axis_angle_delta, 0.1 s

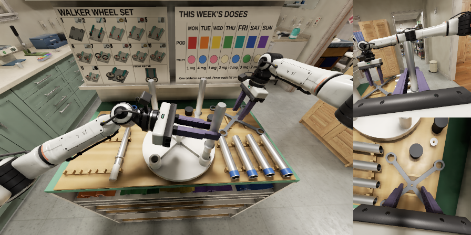R 616 -344 64, 0 12 -99, 100 -1 0, 60. L 378 -123 218, -16 -98 -14, -99 16 0, 24. Base. Head -3 44. Camera 152 -4 495, 72 -3 -69, -5 -100 0

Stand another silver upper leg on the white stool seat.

right position: 0.0 0.0 0.0
left position: 0.0 0.0 -1.8; rotation: 0.77 0.64 -0.08 0.1; gripper: 0.0
base: 0.0 0.0 0.0
head: -0.1 -0.2
